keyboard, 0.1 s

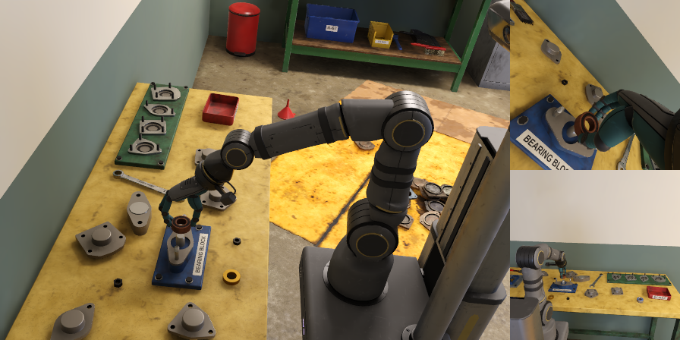R -78 733 815, 0 100 0, -100 0 4, 35, tips 13 15 104, 21 63 105, 5 62 106. Base. Camera 836, 6 58 81, 99 -11 0

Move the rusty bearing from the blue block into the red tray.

> r2 x15 thumb 0 -1 0 index 0 1 0 middle 0 1 0
